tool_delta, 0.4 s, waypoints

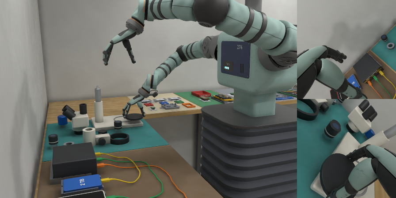R -80 411 1382, -2 100 -1, -98 -2 -22, 81, tips 12 -12 102, 18 88 105, 3 88 106. L -102 90 977, 0 100 0, 95 0 30, 81, tips 13 10 103, 18 -89 104, 3 -90 105. Base. Camera 464, 0 23 97, 100 1 0

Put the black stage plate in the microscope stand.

R447546503500500500492t499514503i499491503m500495501 L500500500 B500500500
